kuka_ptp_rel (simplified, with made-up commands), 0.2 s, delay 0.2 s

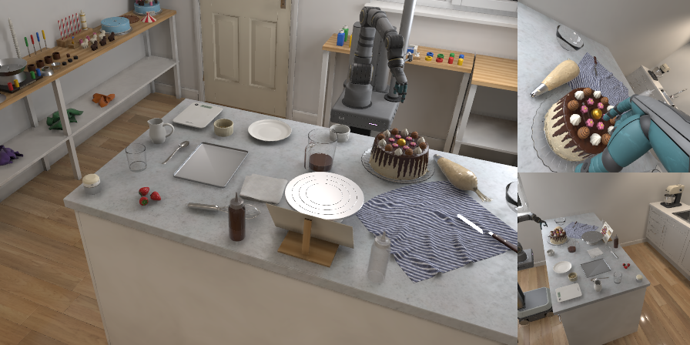R joints -12 -14 18 111 5 45 -1, 385 225 253, 1 0 -100, 87 50 1, 48, tips 12 -2 104, 13 80 106, 5 37 62. Torso joints 576. Base. Camera 2351 395 1162, -76 -31 -57, -38 93 1

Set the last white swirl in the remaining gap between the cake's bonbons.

PTP_REL {A1 -0.74, A2 -3.01, A3 0.28, A4 1.86, A5 0.52, A6 1.03, A7 0.79}
GRIP(48.0)
